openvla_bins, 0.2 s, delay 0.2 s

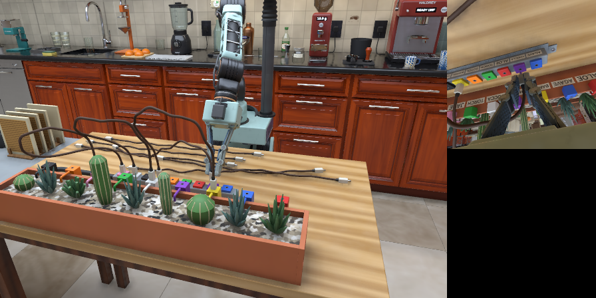R -26 52 890, -16 98 -15, 96 12 -27, 12. Base. Camera 508, -2 -91 -42

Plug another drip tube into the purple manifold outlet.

129 131 130 127 129 127 12 128 128 128
